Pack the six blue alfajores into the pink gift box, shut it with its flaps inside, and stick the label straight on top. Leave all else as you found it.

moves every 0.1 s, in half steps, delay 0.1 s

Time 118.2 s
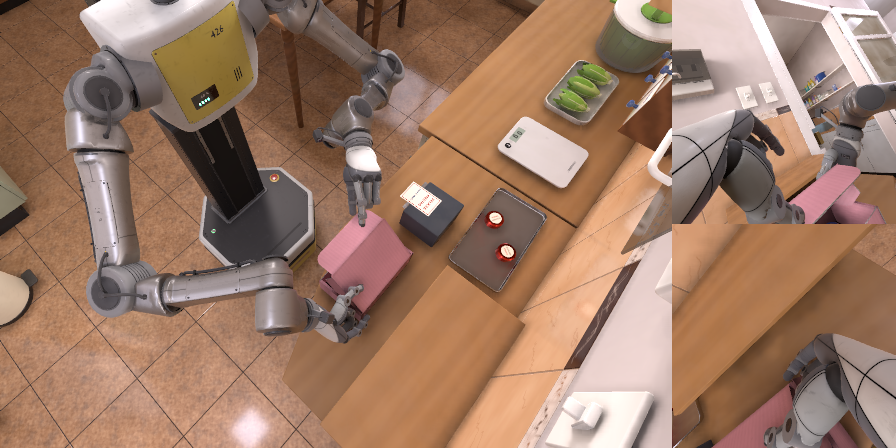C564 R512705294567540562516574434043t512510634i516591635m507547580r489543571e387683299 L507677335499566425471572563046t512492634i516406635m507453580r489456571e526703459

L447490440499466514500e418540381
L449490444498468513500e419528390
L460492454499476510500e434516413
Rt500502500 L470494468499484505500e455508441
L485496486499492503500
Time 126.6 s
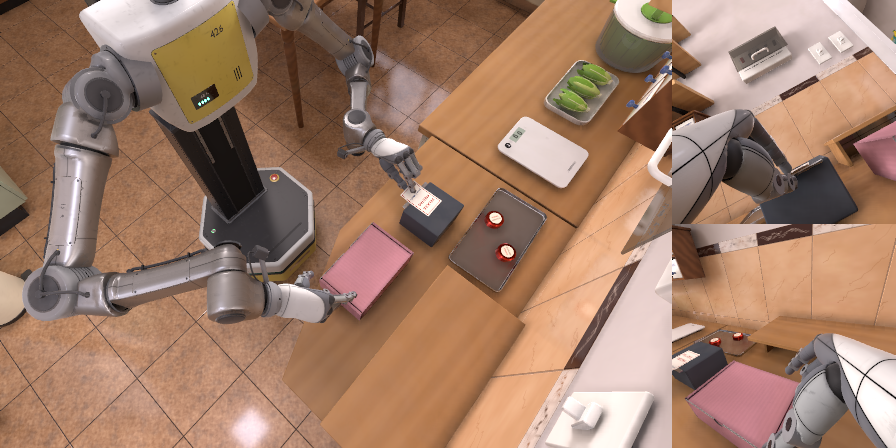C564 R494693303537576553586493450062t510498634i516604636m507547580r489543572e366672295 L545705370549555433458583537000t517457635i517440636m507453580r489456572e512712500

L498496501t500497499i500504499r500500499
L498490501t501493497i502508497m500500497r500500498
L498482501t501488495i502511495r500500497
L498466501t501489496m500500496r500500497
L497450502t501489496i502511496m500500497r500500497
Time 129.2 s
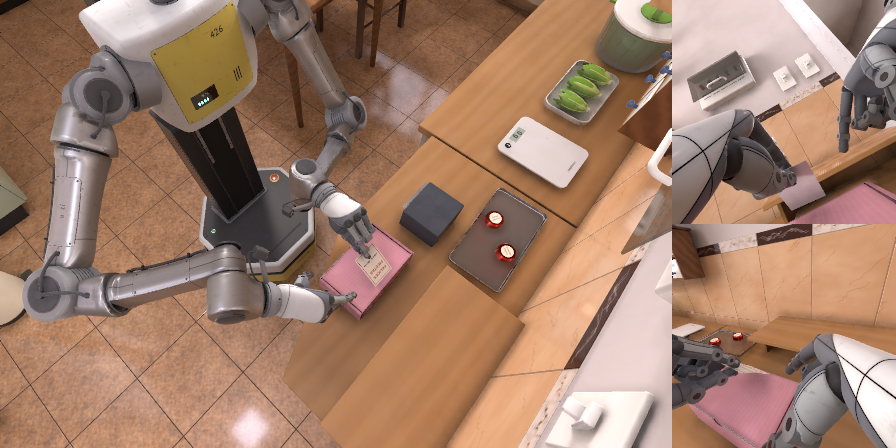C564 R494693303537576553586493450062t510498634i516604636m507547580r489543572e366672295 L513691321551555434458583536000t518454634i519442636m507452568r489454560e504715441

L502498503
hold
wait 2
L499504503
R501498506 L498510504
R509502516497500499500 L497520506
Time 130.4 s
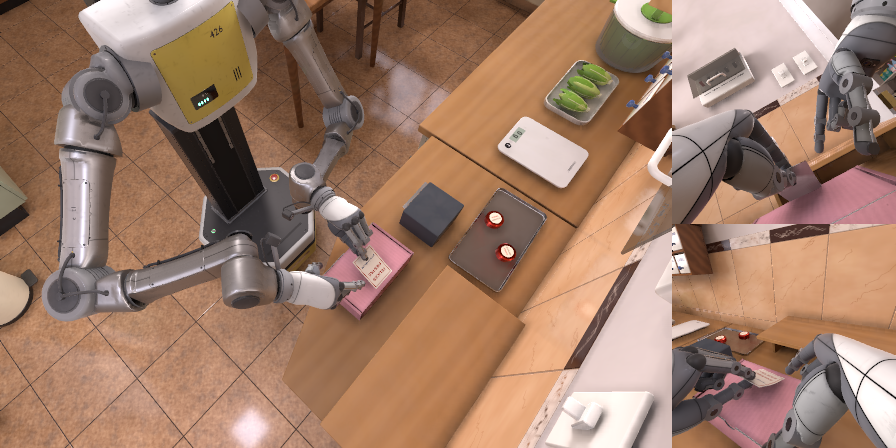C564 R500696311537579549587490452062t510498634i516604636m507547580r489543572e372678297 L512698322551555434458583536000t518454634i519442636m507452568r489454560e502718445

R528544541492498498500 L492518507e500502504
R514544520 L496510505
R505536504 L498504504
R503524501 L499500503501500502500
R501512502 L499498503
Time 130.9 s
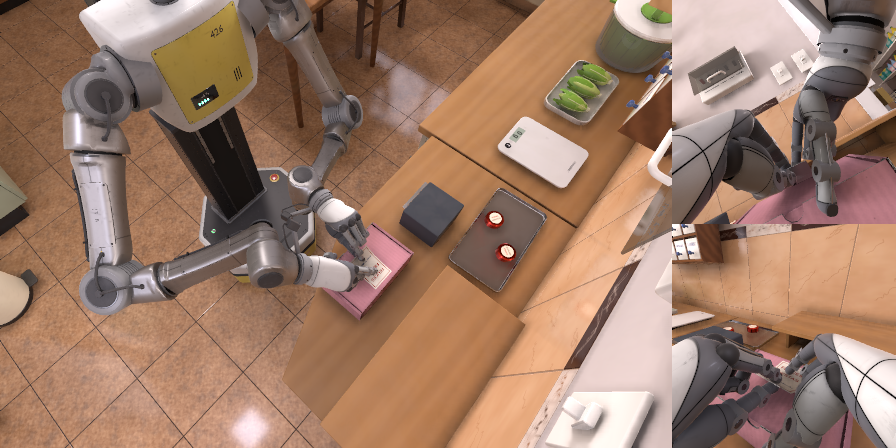C564 R507707320537581545588486454062t510498634i516604636m507547580r489543572e379689302 L511703323551555434458583536000t518454634i519442636m507452568r489454560e501719446

R499508503
hold
hold
R501504502i498499500
hold
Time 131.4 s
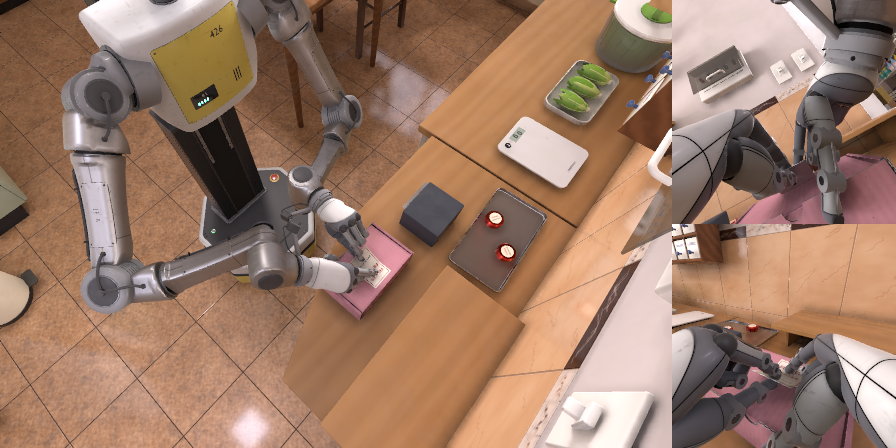C564 R507709320538581545587484454062t510498634i517605636m507547580r489543572e379690303 L511703323551555434457583536000t518454634i519442636m507452568r489454560e501719446

Lt503493498i501509497
Lt501498499i500503499
Ri497500499 L501496502t500501500i500499500
L503494501
L503492501t500501500i500499500
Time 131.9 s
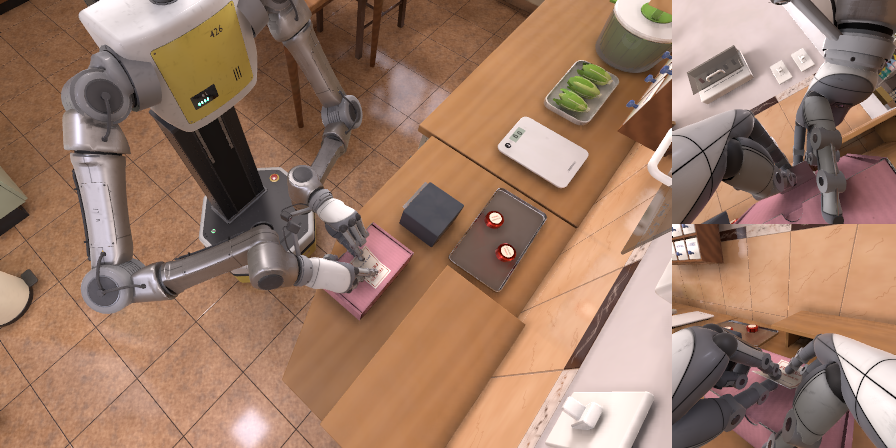C564 R508709320538581545587484454062t510498634i517604636m507547580r489543572e379690303 L511703323551555434457583536000t518455634i518442636m507452568r489454560e501719446

Ri497499500 L501492502t500501500i500499500
L500492504t500503500i500497500
L497492506t499508500i499493500m500501503r500501503
L495492507t498512499i498491500m500500505r500501506
R499506503 L493490508t498515498i498489500m500503506r500501506
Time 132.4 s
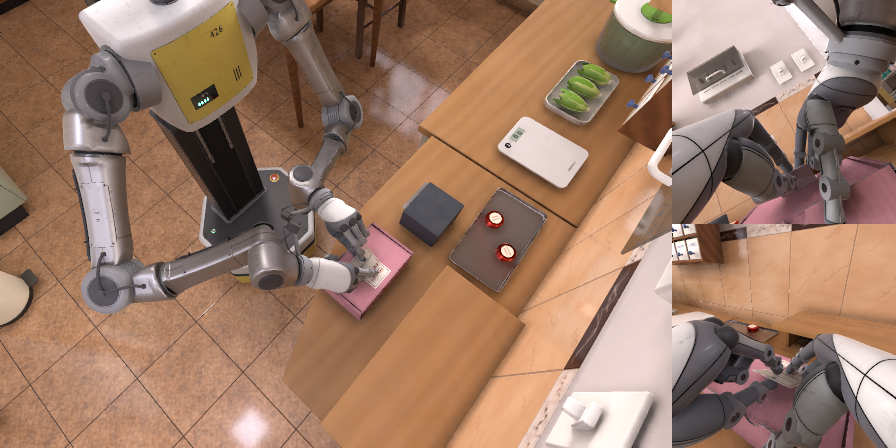C564 R508709320538581545587484454062t510498634i516605635m507547580r489543572e379690303 L511702323551555434457583536000t517461635i518438636m507452568r489454561e501719446

Ri498498500 L493490508t498516498i499489500m500501507r500501506
L493490508t498515498i500490500m500499504r500501505
L493492508t498511498m500499504r500501504
L492492509t499507499i499497500r500501502
Rt500501499i497501500 L490490510t499503500m500500503
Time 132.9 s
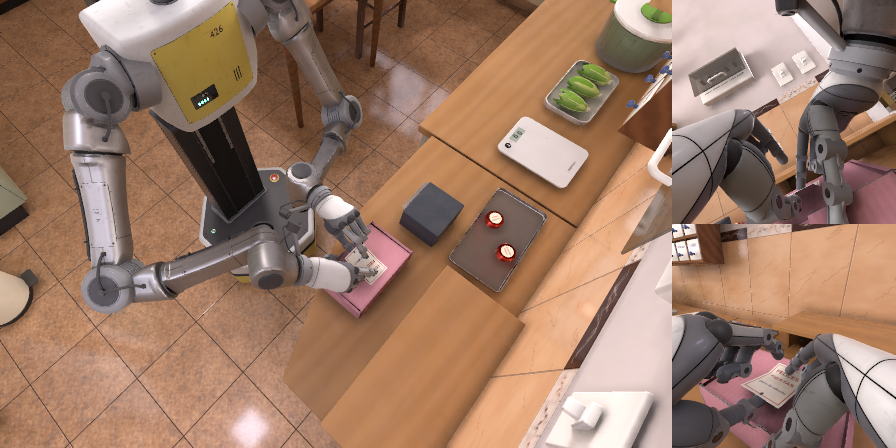C564 R508709320539581545587484454062t510497634i517602636m507547580r489543572e379690303 L510700324551555434457583536030t513483632i517422636m507453578r489456571e501719446

L489490513500500500500t500501501
Ri496502500 L489492513t500499501
R500506500t500503500 L489494513t500497501
L488498511t500496500
L488498511t500496500
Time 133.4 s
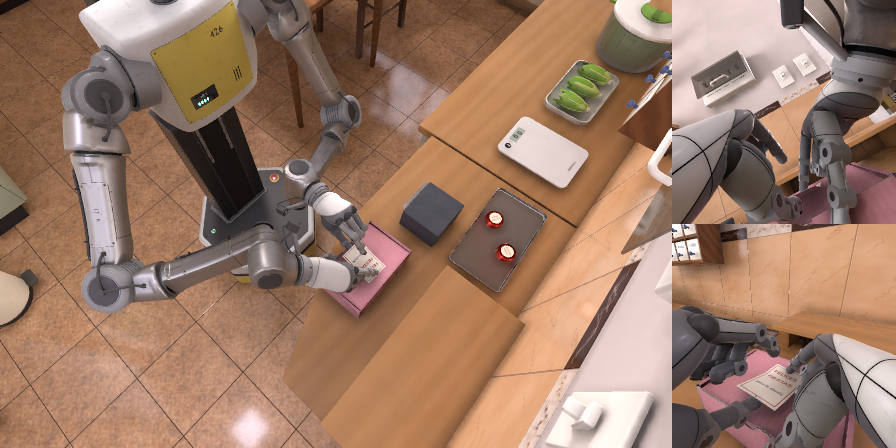C564 R508709320539581545587484454063t510497633i515606636m507547580r489543572e379690303 L508699326551555434458583536029t513482634i516421636m507453580r489457571e500720447

Rt500502501 L488498511t500496500
Ri498497500 L487500514e500500504
L487500514t500498500
Rt500503500i499498500 L493498511t500498500
Rt500507501i500494502m500500499r500500499
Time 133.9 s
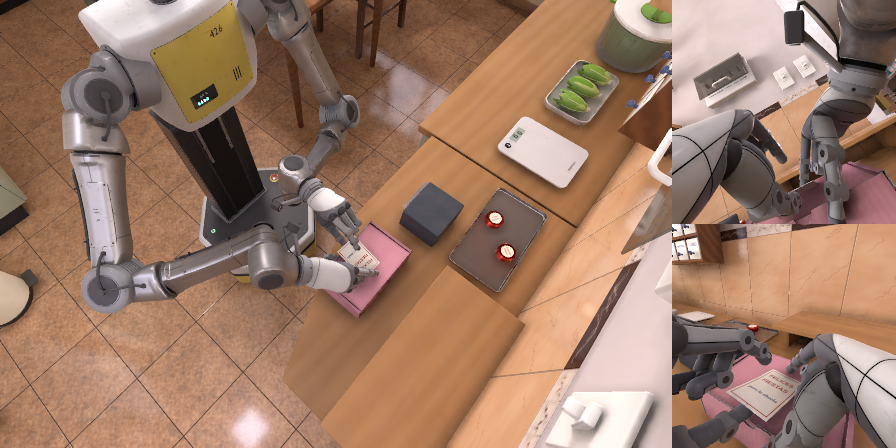C564 R508709320538581545587484454063t510497634i516606635m507547580r489543572e379690303 L505699329551555434457583536025t514478634i516421636m507453580r489457571e499720448

Rt501511501i501491502m500500496r500500497
Rt500509501
Rt500509501m500500497r500500497
Rt500509501m500500497r500500497
R499500503t500507501i499493501
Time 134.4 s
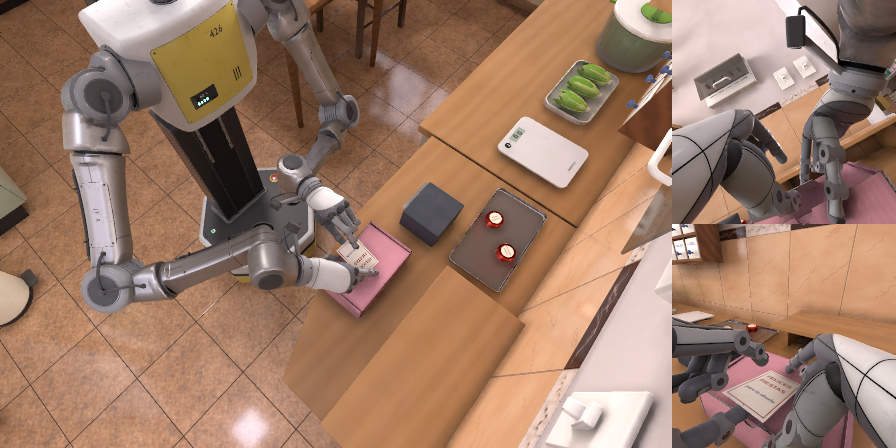C564 R508709320538581545587484454061t510499634i517606636m507547576r489543568e379690303 L504699329551555434457583536023t514477634i516421636m507453580r489457571e499721448

R499492503t499501501i499498501m500500501r500500501
R499482498t499494500i499504499m500500505r500500504e504478486 L501498502t500500501
R494474494t499492499i499507498m500500506r500500505 L503494501500498500500t500501501
R489470493t499493499 L503492498
R490474494m500500501 L508490493500496500500
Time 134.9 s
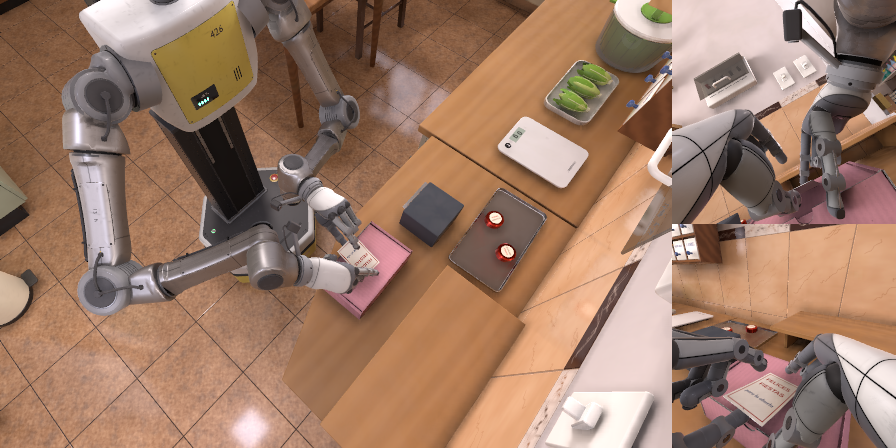C564 R507706319537581545587485454065t509495634i516605636m507547579r489543570e379687301 L505699329551555434457583536024t514477635i516421636m507453580r489457571e499721448

R493482495t500499500i500504499 L513492490500494500500
L515494487
L517498486500496500500t500500499
L515500487500496500500
L513502490
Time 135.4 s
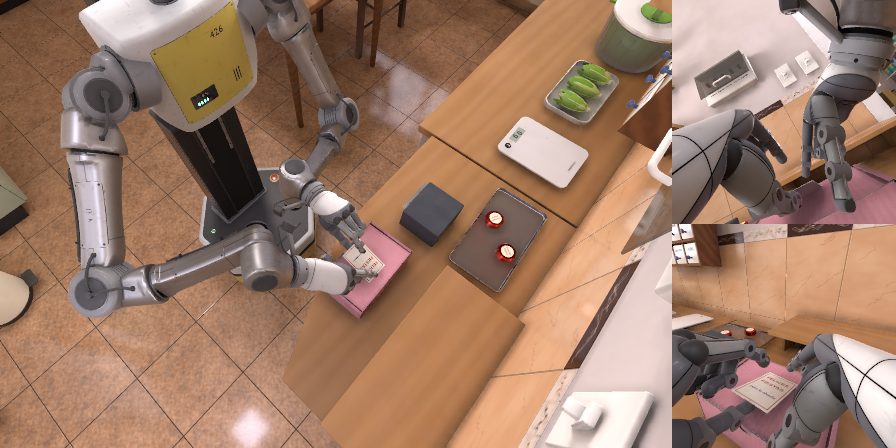C564 R506703317537581545587485454071t509491634i516610635m507547580r489543572e377684300 L508697325554556437456583535024t514477635i516421636m507453580r489457571e499720444

L509502495
L504502500
hold
hold
hold
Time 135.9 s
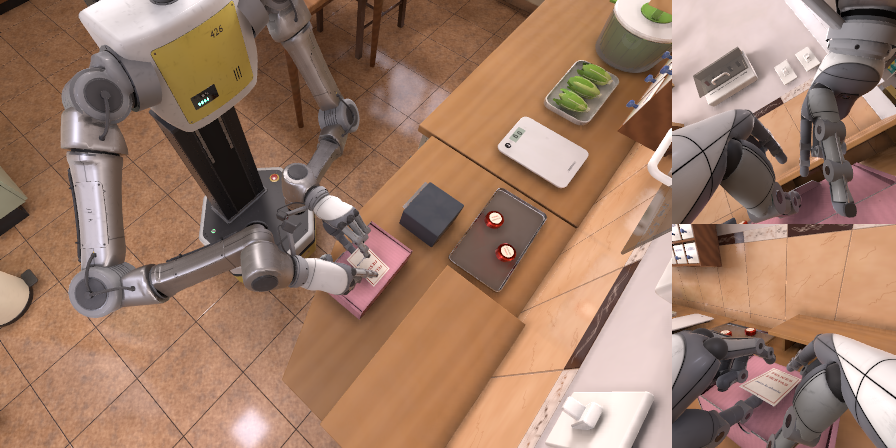C564 R506703317537581545587485454071t509492634i516610635m507547580r489543572e377684300 L510698324555555437455583534024t514477634i516421636m507453580r489457571e499719443

R503502505t501504500i500497500 L499500503499496498500
R505508509501498502500t500504501i500497501r500500499 Lt500499500
R508516514t500509501i500492502m500500497r500500497 L498502501
R511518515501498502500t500501500i500499500m499500500r500501500 L499502503
R507520512t500501500i500497500m500499500r500500501 L499502503
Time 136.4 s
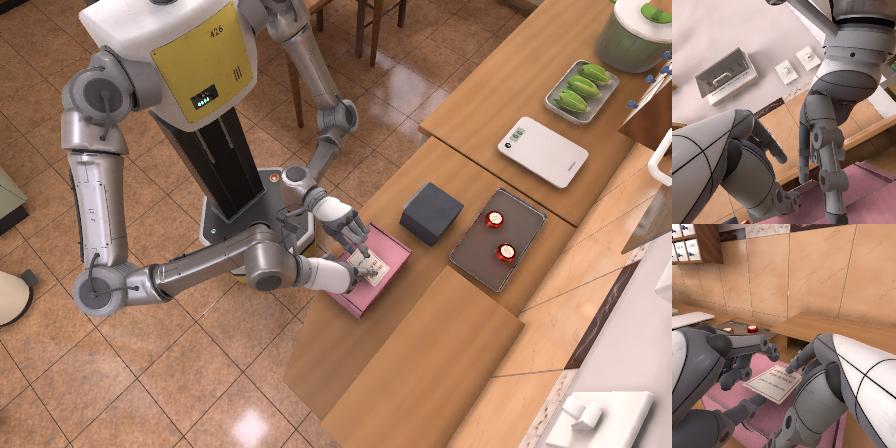C564 R507705319536581546588487455061t510499635i516604637m507547579r489543570e379685300 L510699323556555438455583533024t514477634i516421636m507453580r489457571e498719442

R503516505t499504501i500494501m500500498r500500498 L501500502
R499516503t500498499i500502499m500500501r500500501
R499514503i500504499r500500501
R499514503t499496499i499504499m500500502 Lt500500501
R502514503i498503499
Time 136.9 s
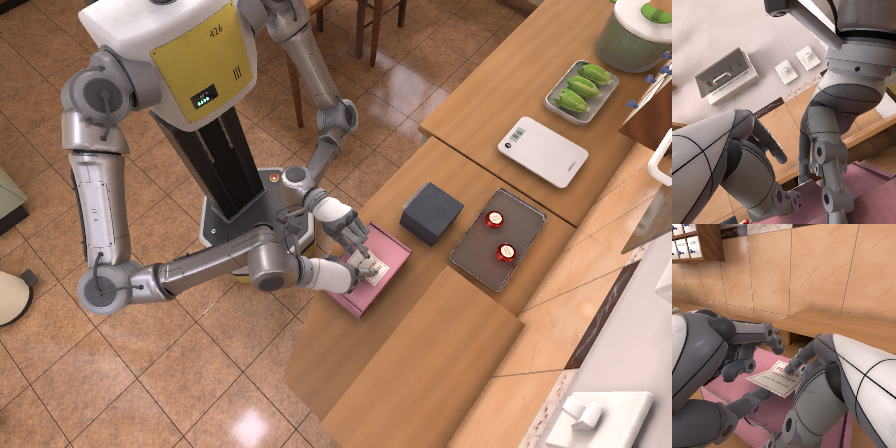C564 R507709320537581546588486455064t510496634i518606636m506547580r489544571e379688302 L510699323556555438456583533024t514477634i516421636m507453580r489457571e498719442

Rt500499500
Rt500501500
R503510501i496499500 Lt500501500
Lt500501499
hold
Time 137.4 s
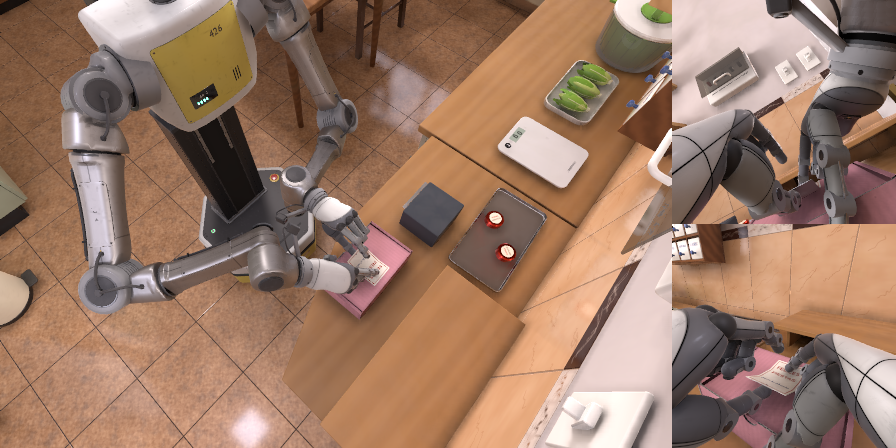C564 R507709320538581546588484455065t510496634i518607636m506547580r489544571e379688302 L510699323556555438455583533024t514477635i516421636m507453580r489457571e498719442

R501510502501500506500i495499500
hold
L502500503
Ri495499499
Ri495499499
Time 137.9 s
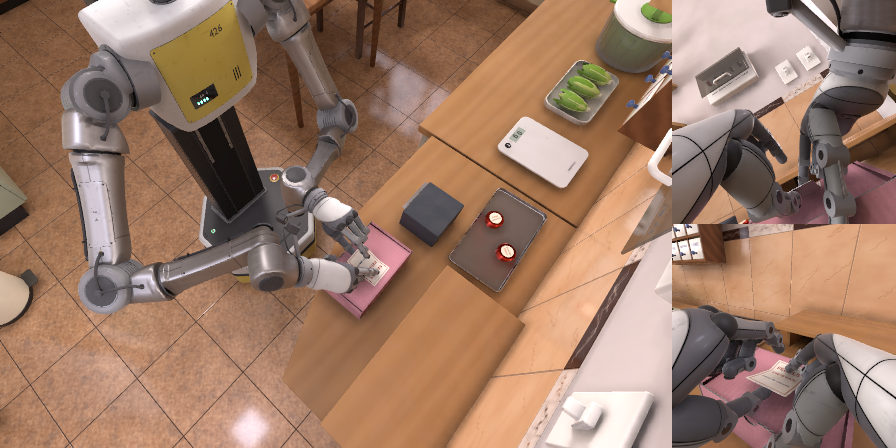C564 R507709320537581545588484456065t510496634i518607636m506547580r489544571e379688302 L510699323556555438455583533025t514478634i516421636m507453580r489457571e498719442

Ri494499499
Lt500499500
hold
Ri494498500
L499498503
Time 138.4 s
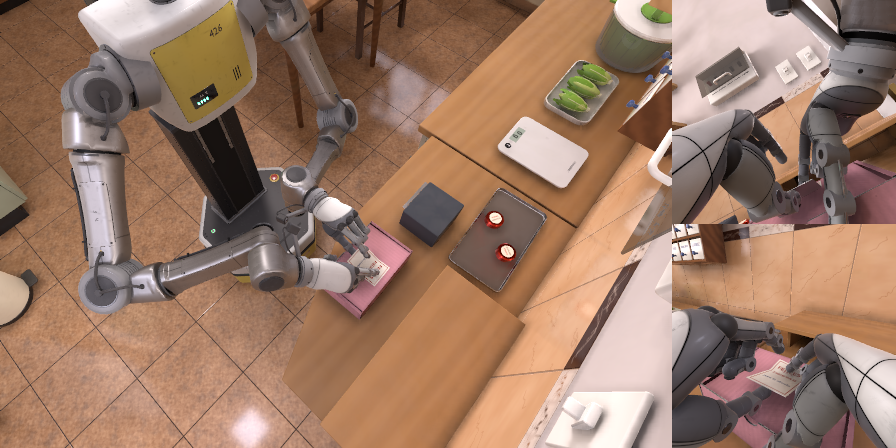C564 R508709320537581546588484456065t510496634i517608635m506547580r489544571e379688302 L510699324556555438455583533024t514477634i516421636m507453580r489457571e498719442

hold
L498498504
Ri494498499
L498500504t500501500
hold
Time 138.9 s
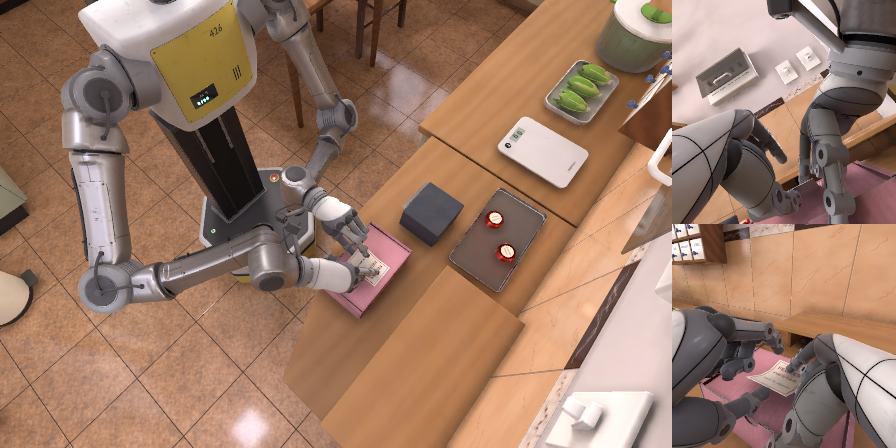C564 R508709320537581546588484456065t510496634i516608635m506547580r489544571e379688302 L510699324556555438455583533024t514477634i516421636m507453580r489457571e498719443

Ri495497500 L499500503
L499498503
Ri495496500
L499500503
L498500504
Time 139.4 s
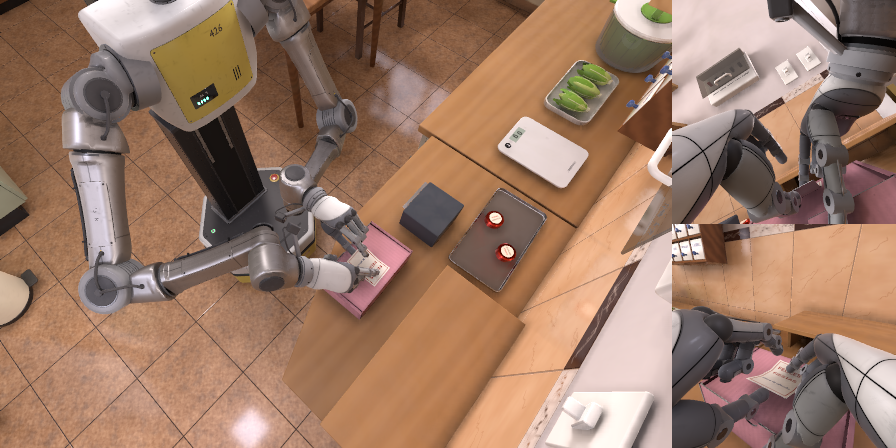C564 R508709320537581546588484456065t510496634i516608635m506547580r489544571e379688302 L509699324556555438455583533024t514478634i516421636m507453580r489457571e498720443

hold
Ri495496501 L498498504
L498500504
L498500504e503498498
Ri495496500 Le505496497
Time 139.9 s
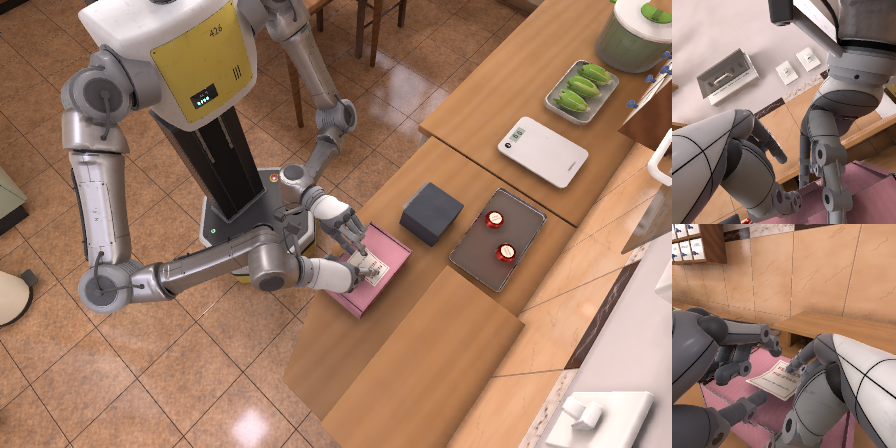C564 R508709320537581546588484456065t510496634i516607636m506547580r489544571e379688302 L508699325556555438455583533024t514478634i516421636m507453580r489457571e497720443

hold
hold
R500500500t500496500i495500500 L496498509498502501500
R500492500i495501500 L489496518498506501500
R500486500 L481498532500510500500
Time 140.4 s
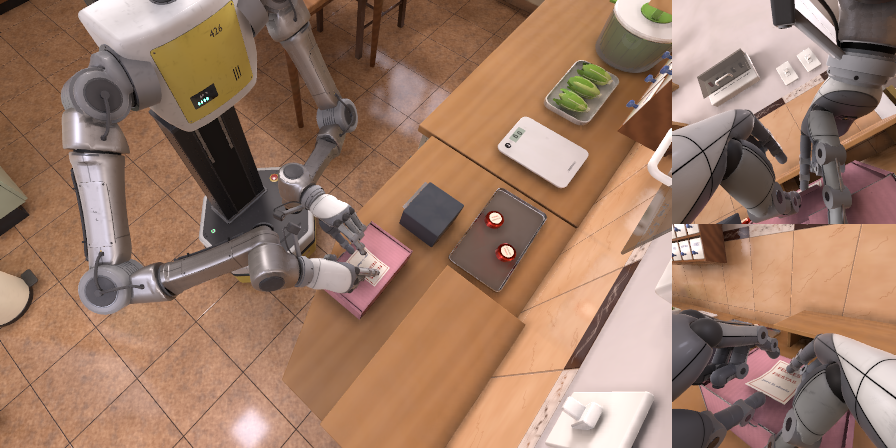C564 R508708320537581546588485456068t509493634i514608635m506547580r489544571e379688302 L508699326555555437455583533024t514478634i516421636m507453580r489457571e498720444

R501486502i498501500 L477502545500512500500
R501490502i501502500 L490514552
R503494501i503502500 L507528549e516504556
R503502501i504502500 L522534534
R503510501i503501500 L527532519
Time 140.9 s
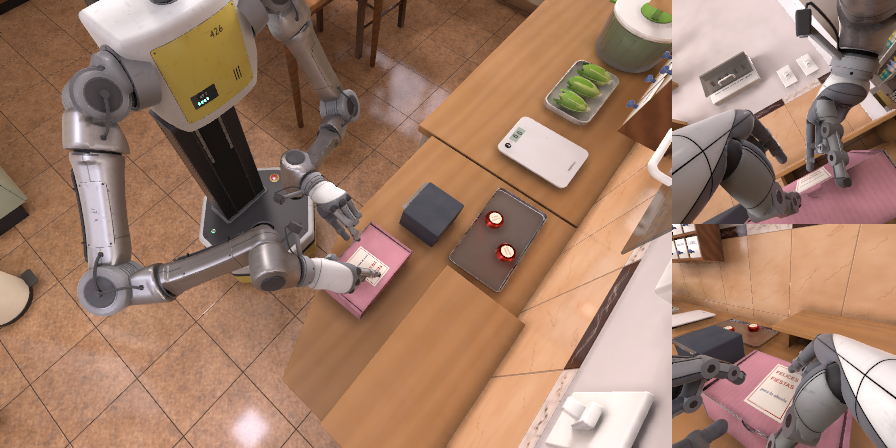C564 R508707319535581546588487455070t509492634i514609635m506547580r489544571e380686301 L506703336551555434458583536024t514478634i516421636m507453580r489457571e500722456

R501514502 L521520509
R498514501 L511510503
R494510506
R490508510i500502499
R482506517
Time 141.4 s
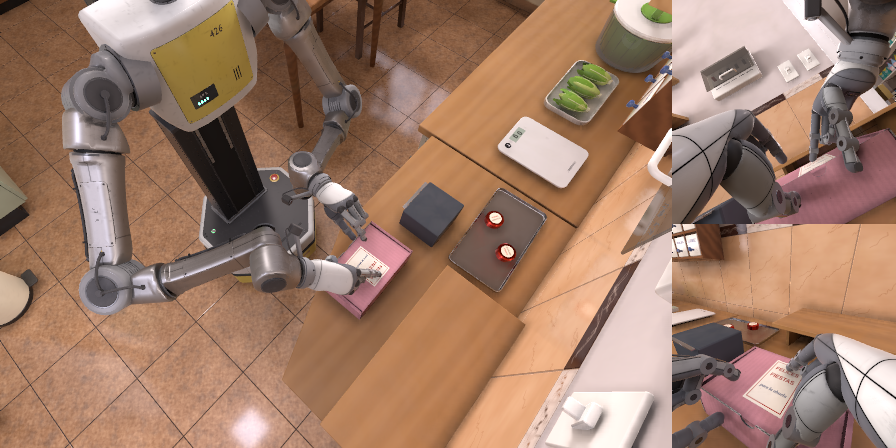C564 R508709319536581546588486455071t509492634i517611635m506547580r489544571e379688302 L510707337551555434458583536024t514478634i516421636m507453580r489457571e502722460

R476506523i499500500
R472506528i498499500 L501498502
R468504530
R468504530i498496501
R470504529i498496501
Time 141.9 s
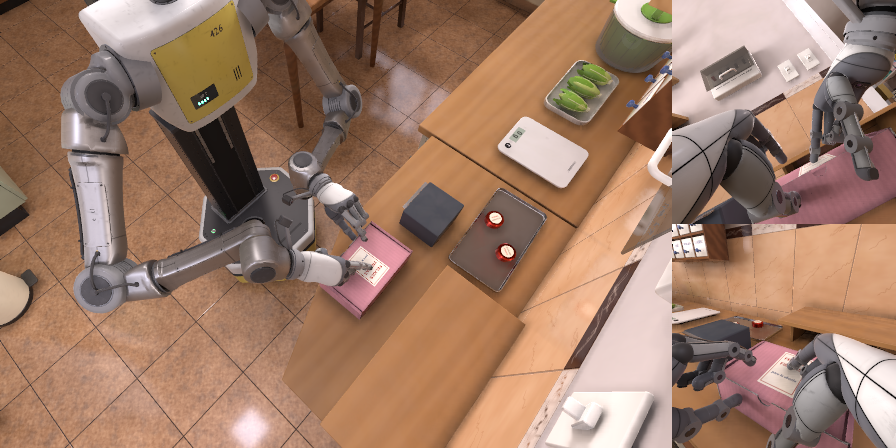C564 R502710325536581546588486455072t509492634i517612634m506547580r489544571e375690303 L510707337551555434457583536024t514478634i516421636m507453580r489457571e502722460

R472504528
R472506528
R478506522i499496501
R484506516
R492504509i498495501
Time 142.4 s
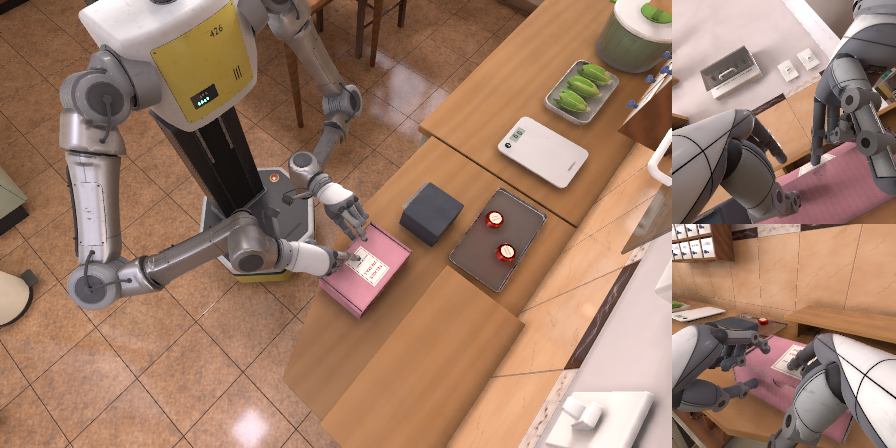C564 R495710330537581545588485455071t509492634i517612634m506547580r489544571e369693306 L510707337551555434457583536024t514478634i516421636m507453580r489457571e502722460

R496502505
R498490504
R497472502 L498498504
R486446492504500502500 L494494513
R470426480507502500500i501505499 L490486527
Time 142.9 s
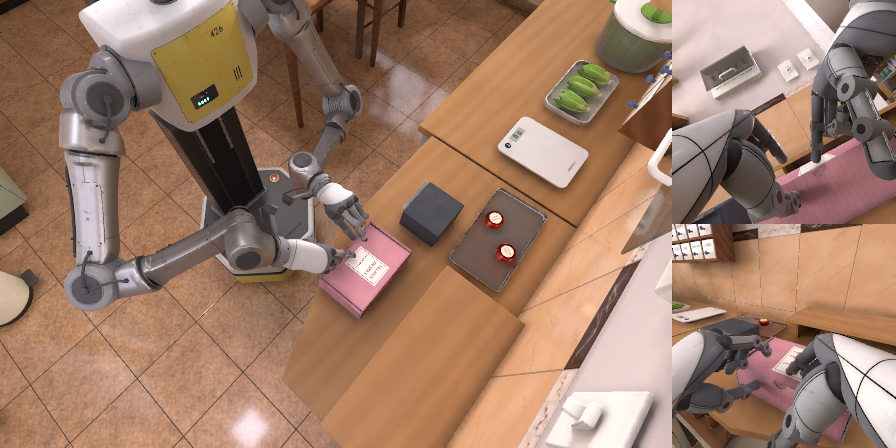C564 R494706330536581546588487455067t509492634i515603637m506547580r489544571e368691305 L510707337551555434457583536024t514478634i516421636m507453580r489457571e502722460

R447432459511504503500i501507498 L489474545
R430448446515504503500e421420474 L489464562e510500542
R421458439517506502500e407416482 L500456573e518494552
R420462437517506502500 L514450577e524490558
R426464439517506502500i500505499 L521450573e525486555
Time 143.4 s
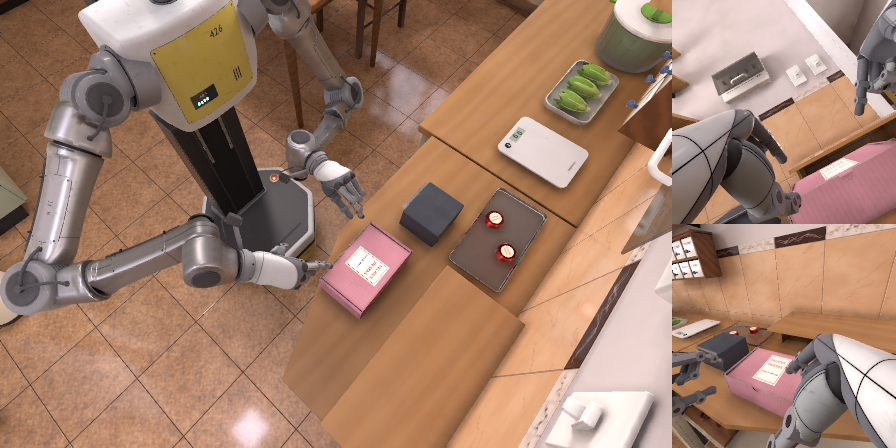C564 R479692318537576554586493450068t509492634i516605636m506547580r489544571e353674298 L508699351551555434457583536024t514478634i516421636m507453580r489457571e503722469

R431466443517506502500 L523454568e524484551
R447474456512504500500 L517466550e519488537
R465480471507502500500 L510478533499500498500
R483490487 L504488516
hold
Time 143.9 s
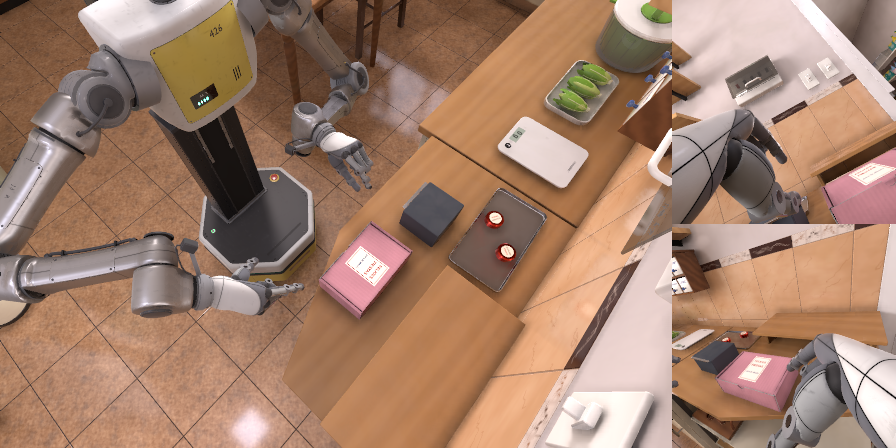C564 R465685306539570560584500446070t509492634i516610635m506547580r489544571e336656299 L512690364551555434458583536024t514478634i516421636m507453580r489457571e508719481

L499498503
hold
hold
hold
hold
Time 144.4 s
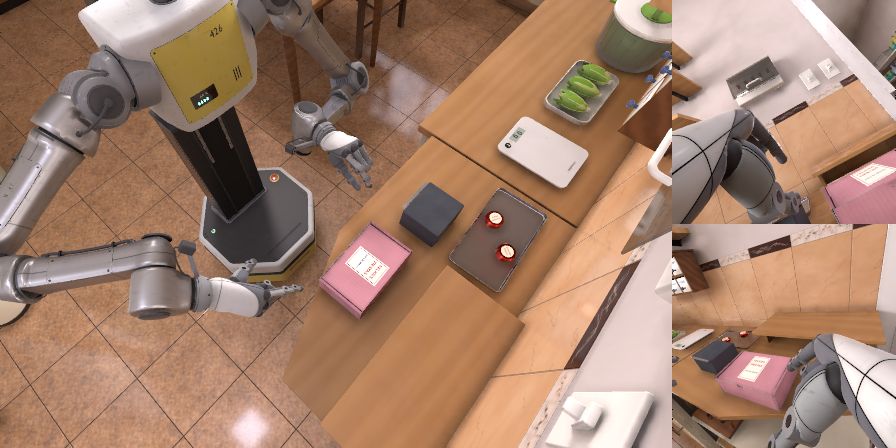C564 R465685306539570561584500446070t509492634i516610635m506547580r489544571e335655299 L512690364551554434458583536024t514478634i516421636m507453580r489457571e508719481

hold
hold
hold
hold
hold
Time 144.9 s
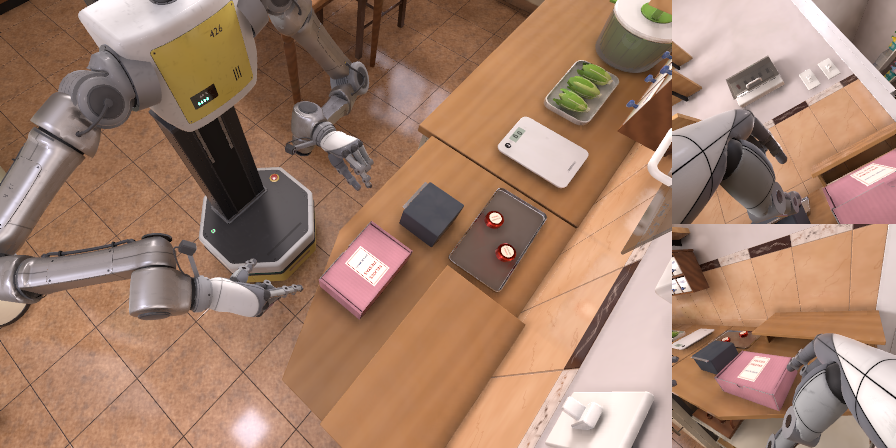C564 R465685306539570561584500446070t509492634i516610635m506547580r489544571e335655299 L512690364551554434458583536024t514478634i516421636m507453580r489457571e508719481

done
